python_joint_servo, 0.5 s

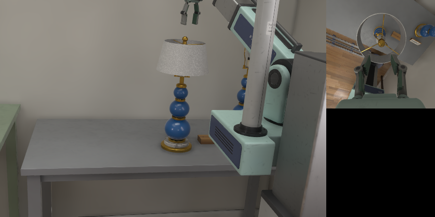R joints -17 118 117 117 -1 -113 168, 656 180 1295, 9 2 -100, 48 -88 3, 52. Torso joints 706. Base. Camera -983 609 1412, 94 -20 -29, -18 -98 7
arm.servo_j([-0.292, 2.061, 0.117, 0.117, -0.010, -1.972, 2.931])
arm.gripper.move(0.052)
torso.move(0.706)
base.move(0.000, 0.000, 0.000)

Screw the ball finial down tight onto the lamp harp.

arm.servo_j([-0.296, 2.176, 0.055, 0.054, -0.007, -1.937, 2.936])
arm.gripper.move(0.096)
